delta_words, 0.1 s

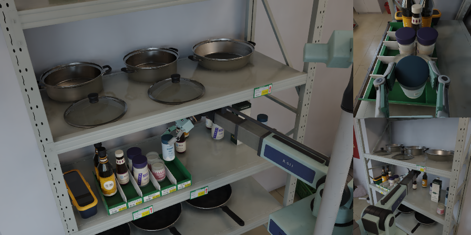R -86 897 1323, -76 47 -45, -51 0 86, 56. Base. Camera 1075, -2 51 86, 100 5 0

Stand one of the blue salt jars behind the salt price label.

R down 22 away 5 tipaway 0 close 10
